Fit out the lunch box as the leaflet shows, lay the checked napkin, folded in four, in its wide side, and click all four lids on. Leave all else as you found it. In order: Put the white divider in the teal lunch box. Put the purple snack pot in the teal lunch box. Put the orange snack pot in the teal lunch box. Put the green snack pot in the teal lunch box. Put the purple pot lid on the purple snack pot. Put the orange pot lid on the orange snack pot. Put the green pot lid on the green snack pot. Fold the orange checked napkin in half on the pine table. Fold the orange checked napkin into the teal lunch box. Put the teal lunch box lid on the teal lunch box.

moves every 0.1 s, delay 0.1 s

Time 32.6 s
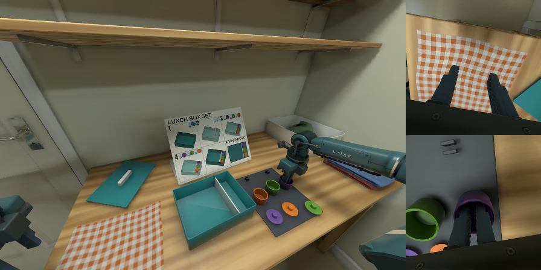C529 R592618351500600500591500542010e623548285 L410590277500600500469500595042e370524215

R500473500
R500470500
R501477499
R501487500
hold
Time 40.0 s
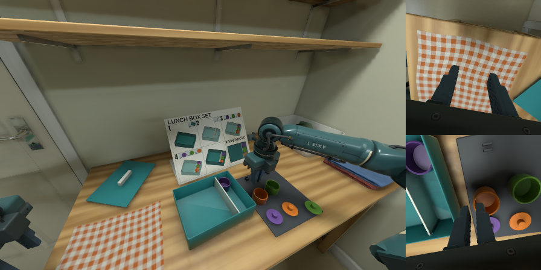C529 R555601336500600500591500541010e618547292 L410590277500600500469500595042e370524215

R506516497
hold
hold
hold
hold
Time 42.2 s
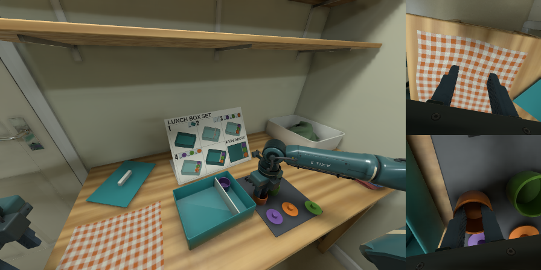C529 R557617334500600500591500542023e618550292 L410590277500600500469500595042e370524215

R500471499
R497461497
R491459494
R478469488
R467483482
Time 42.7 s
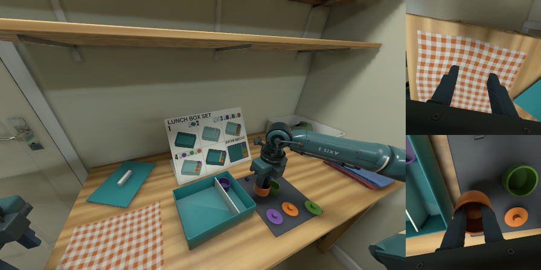C529 R553599332500600500591500541023e617547293 L410590277500600500469500595042e370524215

R463494481
R466500482
R474502486
R482501490
R491501495
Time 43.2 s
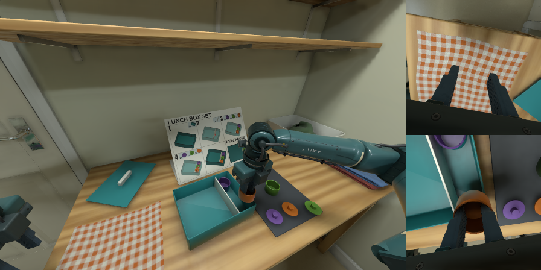C529 R537598324500600500591500541023e609548302 L410590277500600500469500595042e370524215

hold
R500500500
hold
R500501500
R501510499e503499498
R501520498
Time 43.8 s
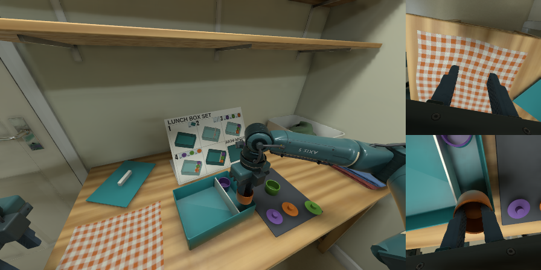C529 R536600323500600500591500541023e609548303 L410590277500600500469500595042e370524215

R501525498
R500526499
R500526500
R500524501
R500519500
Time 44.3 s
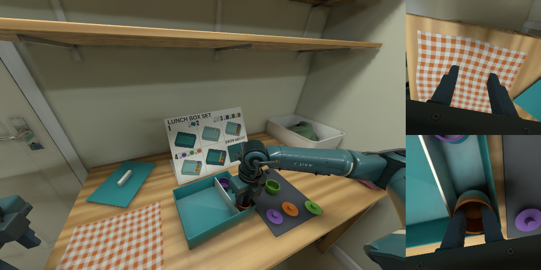C529 R537613322500600500591500541023e609553302 L410590277500600500469500595042e370524215

R500514500
R500510500
R500508500
R500505500
hold
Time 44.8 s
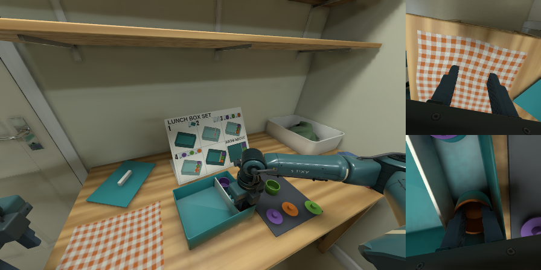C529 R537618323500600500591500542023e608554302 L410590277500600500469500595042e370524215

hold
R500502500500500500490
R500501500500500500490
R500500500500500500490
R500496500500500500497
R500484500
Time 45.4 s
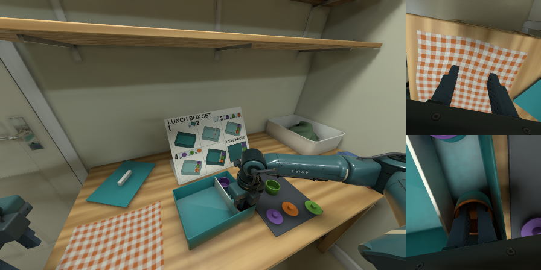C529 R537617322500600500591500542010e608554302 L410589277500600500469500595042e370524215

R501471500
R505461503
R512459507
R524470514
R535485521
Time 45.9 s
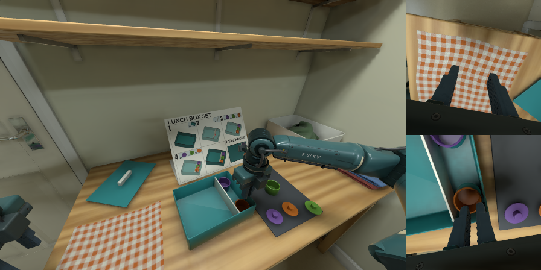C529 R542600326500600500591500541010e612548299 L410590277500600500469500595042e370524215

R541494525
R542499525
R542501525500500500500
R541501525
R538506522e508495489
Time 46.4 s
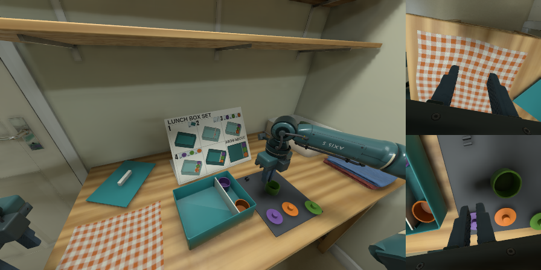C529 R565598339500600500591500542010e620546289 L410590277500600500469500595042e370524215

R532512519
R520516512
R509517505
R502511502
hold
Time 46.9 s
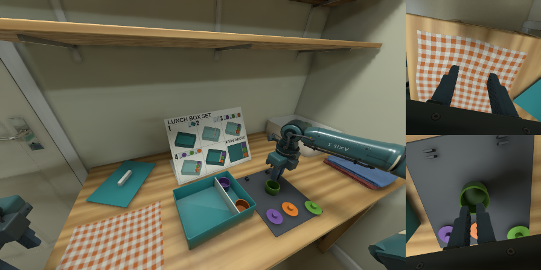C529 R574606345500600500591500542010e622546287 L410590277500600500469500595042e370524215

hold
hold
R500510500
R500520500
R500522499
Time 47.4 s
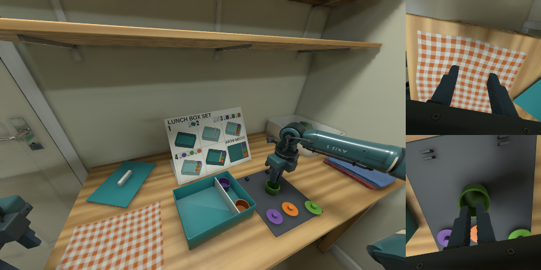C529 R574610345500600500591500542010e621547287 L410590277500600500469500595042e370524215

R500519499
R500516500
R501513500
R500507500
R500503500
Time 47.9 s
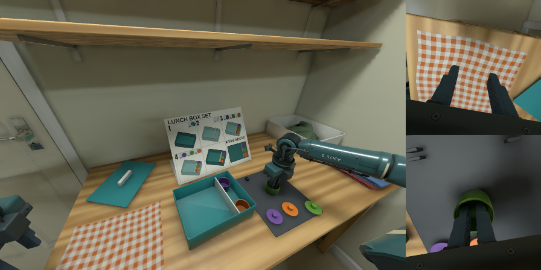C529 R574618345500600500591500542010e621549288 L410590277500600500469500595042e370524215

hold
hold
R500500500500500500516
hold
hold
hold
